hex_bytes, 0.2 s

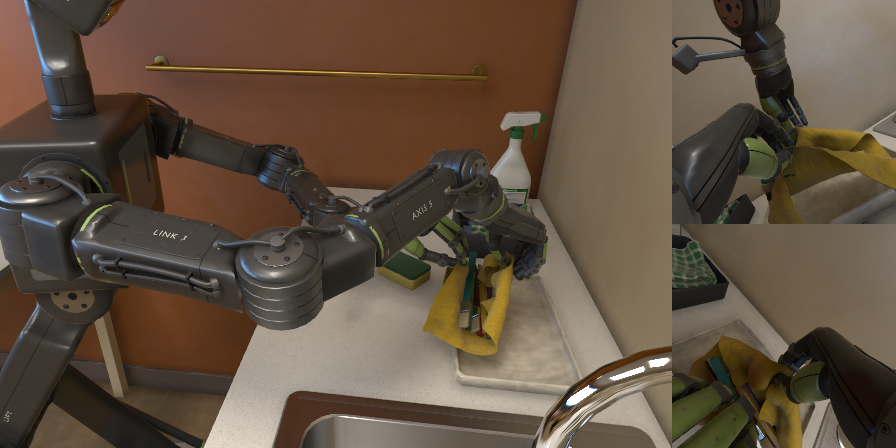R 282 434 695, 8 99 9, 97 -10 24, 0, tips 16 45 122, 22 58 125, 4 55 124, -12 52 122, -27 55 109. L 200 436 711, 76 61 -22, -59 79 17, 0, tips 16 -45 122, 22 -58 125, 4 -54 124, -13 -52 122, -27 -53 109. Base. Camera 1483, 0 46 89, 100 0 0

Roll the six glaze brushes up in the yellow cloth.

8077587EF800800800FF680080080080080080080080080080080080080080080084785B792800800800FFE800800800800800800800800800800800800800800800800800800
